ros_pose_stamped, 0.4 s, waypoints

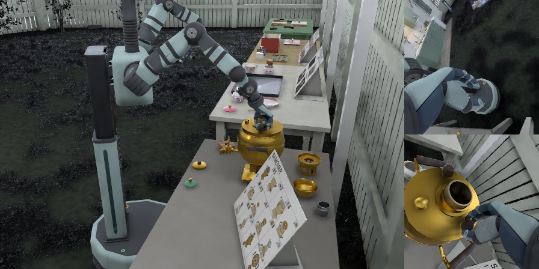R 562 -341 973, -16 0 -99, 99 4 -16, 17, tips 9 25 103, 21 55 105, 6 56 104, -8 34 51. L 350 429 1076, 13 0 -99, 99 5 13, 35, tips 13 -15 104, 20 -63 105, 6 -63 106, -8 -33 55. Base. Camera 90 -1658 1611, 15 89 -44, 99 -17 0
right_pose: {position: {x: 0.5624, y: -0.3414, z: 0.9730}, orientation: {x: -0.692, y: -0.718, z: 0.054, w: 0.056}}
right_gripper: {position: 0.0174}
right_thumb: {thumb_x: 0.0093, thumb_y: 0.0254, thumb_z: 0.1033}
right_index: {index_x: 0.0213, index_y: 0.0551, index_z: 0.1046}
right_middle: {middle_x: 0.0055, middle_y: 0.0556, middle_z: 0.1039}
right_ring: {ring_x: -0.0082, ring_y: 0.0340, ring_z: 0.0514}
left_pose: {position: {x: 0.3496, y: 0.4289, z: 1.0765}, orientation: {x: 0.688, y: 0.723, z: 0.047, w: 0.048}}
left_gripper: {position: 0.0355}
left_thumb: {thumb_x: 0.0127, thumb_y: -0.0151, thumb_z: 0.1041}
left_index: {index_x: 0.0205, index_y: -0.0632, index_z: 0.1049}
left_middle: {middle_x: 0.0057, middle_y: -0.0632, middle_z: 0.1055}
left_ring: {ring_x: -0.0081, ring_y: -0.0334, ring_z: 0.0549}
base: {forward: 0.0000, left: 0.0000, turn_left: 0.000}

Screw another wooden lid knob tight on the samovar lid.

right_pose: {position: {x: 0.5622, y: -0.3422, z: 0.9730}, orientation: {x: -0.751, y: -0.656, z: 0.052, w: 0.060}}
right_gripper: {position: 0.0029}
right_thumb: {thumb_x: 0.0189, thumb_y: 0.0542, thumb_z: 0.0903}
right_index: {index_x: 0.0180, index_y: 0.0403, index_z: 0.0996}
right_middle: {middle_x: 0.0049, middle_y: 0.0410, middle_z: 0.0979}
right_ring: {ring_x: -0.0082, ring_y: 0.0340, ring_z: 0.0483}
left_pose: {position: {x: 0.3494, y: 0.4295, z: 1.0762}, orientation: {x: 0.693, y: 0.718, z: 0.047, w: 0.048}}
left_gripper: {position: 0.0364}
left_thumb: {thumb_x: 0.0126, thumb_y: -0.0149, thumb_z: 0.1040}
left_middle: {middle_x: 0.0057, middle_y: -0.0632, middle_z: 0.1056}
left_ring: {ring_x: -0.0082, ring_y: -0.0338, ring_z: 0.0544}
base: {forward: 0.0000, left: 0.0001, turn_left: 0.000}
